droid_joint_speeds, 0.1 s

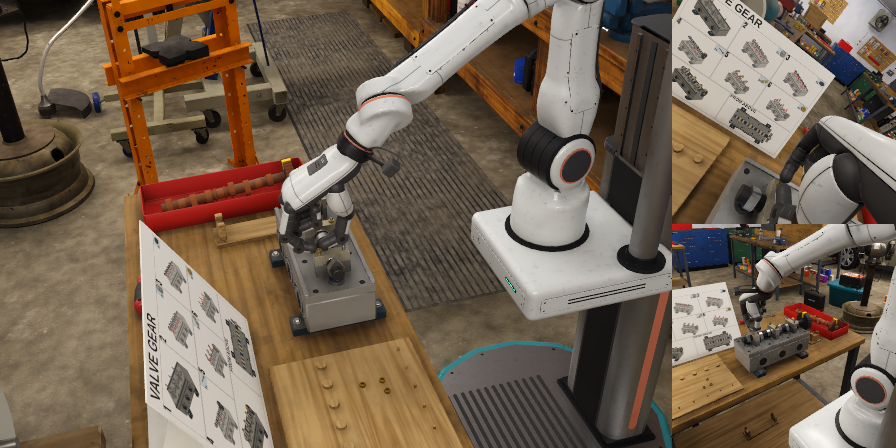R joints -11 -7 125 -28 32 23, 562 83 155, -1 0 -100, 100 -8 -1, 0, tips 24 54 155, 26 78 157, 9 64 89, -14 61 80, -31 60 73. Torso joints 472. Base. Camera 758 1172 958, -17 -81 -56, -97 24 -5

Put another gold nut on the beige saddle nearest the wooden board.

[-0.32, 0.12, -0.13, -1.06, 0.73, 1.54, 1.00, 0.000, 0.000, 0.000, 0.000, 0.000, 0.000, 0.000, 0.000, 0.000, 0.000, 0.000, 0.000, 0.000, 0.000, 0.000, 0.000, 0.000, 0.000, 0.00]
